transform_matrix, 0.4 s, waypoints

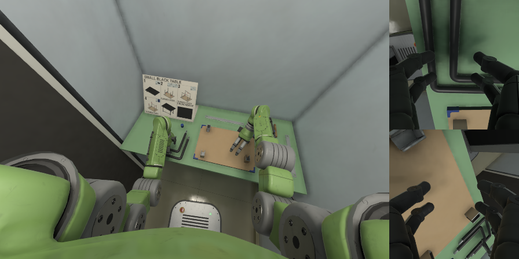R 475 -203 112, -46 30 -84, -69 47 54, 66, tips 18 -41 146, 18 41 146, -18 41 146, -18 -41 147. L 469 217 55, 0 0 -100, 99 -17 0, 55, tips 18 35 147, 18 -36 147, -18 -35 147, -18 35 147. Base. Camera 105 8 833, 56 7 -83, 12 -99 0
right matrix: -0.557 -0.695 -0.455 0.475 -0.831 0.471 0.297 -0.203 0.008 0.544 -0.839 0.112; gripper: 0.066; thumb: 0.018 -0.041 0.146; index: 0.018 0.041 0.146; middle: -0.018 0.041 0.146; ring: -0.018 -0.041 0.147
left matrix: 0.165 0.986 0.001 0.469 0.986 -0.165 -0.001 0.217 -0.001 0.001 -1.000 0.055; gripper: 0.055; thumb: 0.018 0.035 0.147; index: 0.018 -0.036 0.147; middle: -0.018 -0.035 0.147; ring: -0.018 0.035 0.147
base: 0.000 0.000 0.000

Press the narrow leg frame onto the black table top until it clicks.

right matrix: -0.557 -0.695 -0.455 0.475 -0.831 0.471 0.297 -0.203 0.008 0.543 -0.840 0.112; gripper: 0.067; index: 0.018 0.042 0.147; middle: -0.018 0.042 0.147; ring: -0.018 -0.042 0.147
left matrix: 0.174 0.985 0.000 0.469 0.985 -0.174 -0.001 0.212 -0.001 0.000 -1.000 0.029; gripper: 0.038; thumb: 0.018 0.026 0.147; index: 0.018 -0.027 0.147; middle: -0.018 -0.027 0.147; ring: -0.018 0.027 0.147
